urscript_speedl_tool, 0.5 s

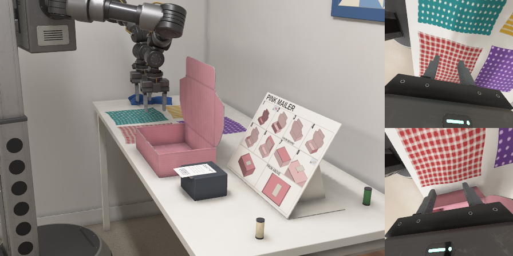R -150 498 1921, 0 100 0, 95 0 30, 64. L -215 498 2106, 0 100 0, 95 1 30, 44. Base. Camera 1412, 0 29 96, 100 -1 0

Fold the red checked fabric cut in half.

speedl(in_tool([0.008, 0.001, 0.139, 0.00, 0.00, 0.02]), a=5) # right
rq_move(154) # right
speedl(in_tool([-0.002, 0.017, 0.140, 0.01, 0.00, 0.02]), a=5) # left
rq_move(152) # left
set_base([0.000, 0.000, 0.000])
